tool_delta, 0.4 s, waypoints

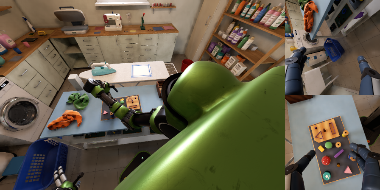R -233 652 500, 44 90 0, -4 2 -100, 87, tips 0 -53 146, 12 52 147, -12 52 147. L -417 714 -37, -59 69 42, 56 72 -41, 126, tips 0 75 145, 12 -74 147, -12 -74 147. Base. Head -48 52. Camera 856, 0 79 61, 100 0 0

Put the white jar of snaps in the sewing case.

R517483508487457561466t500518500i500482500m500482500 L500500500 B500500500
